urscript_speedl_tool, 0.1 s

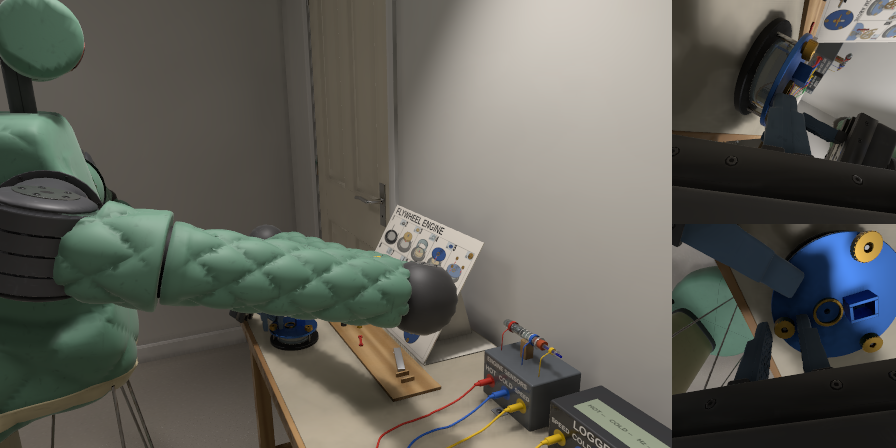R -180 563 1165, 0 100 -1, 96 0 26, 26. L -184 565 1214, 80 31 -51, 35 -94 -2, 0. Base. Camera 615, -1 26 97, 100 5 0

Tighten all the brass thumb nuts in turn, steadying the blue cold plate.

speedl(in_tool([-0.001, 0.001, -0.003, -0.02, 0.03, 0.38]), a=5) # right
rq_move(195) # right
speedl(in_tool([0.000, 0.000, 0.000, 0.00, 0.00, 0.00]), a=5) # left
rq_move(255) # left
set_base([0.000, 0.000, 0.00])
